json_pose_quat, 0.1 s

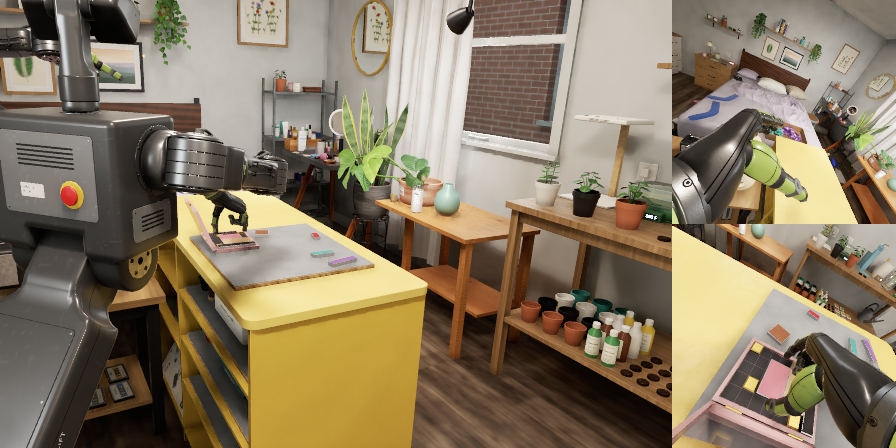R 584 20 53, 15 15 -98, 68 -73 -1, 48, tips 15 4 124, 15 90 125, 7 44 74, -10 40 66, -21 39 59. L 424 285 486, 84 -30 -45, -39 -91 -12, 96, tips 15 12 123, 21 -106 124, 4 -106 125, -13 -107 122, -28 -104 102. Base. Camera -744 -720 511, 92 28 -28, 31 -95 4
{"right": {"position": [0.584, 0.020, 0.053], "rotation": [0.041, -0.925, -0.364, -0.097], "gripper": 0.048, "thumb": [0.015, 0.004, 0.124], "index": [0.015, 0.090, 0.125], "middle": [0.007, 0.044, 0.074], "ring": [-0.010, 0.040, 0.066], "little": [-0.021, 0.039, 0.059]}, "left": {"position": [0.424, 0.285, 0.486], "rotation": [0.054, 0.827, -0.204, 0.521], "gripper": 0.096, "thumb": [0.015, 0.012, 0.123], "index": [0.021, -0.106, 0.124], "middle": [0.004, -0.106, 0.125], "ring": [-0.013, -0.107, 0.122], "little": [-0.028, -0.104, 0.102]}, "base": [0.000, 0.000, 0.000]}

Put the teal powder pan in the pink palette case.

{"right": {"position": [0.583, 0.018, 0.064], "rotation": [0.042, -0.932, -0.346, -0.103], "gripper": 0.034, "thumb": [0.015, 0.015, 0.124], "index": [0.015, 0.079, 0.125], "ring": [-0.010, 0.040, 0.065], "little": [-0.020, 0.038, 0.059]}, "left": {"rotation": [0.054, 0.826, -0.205, 0.522]}}
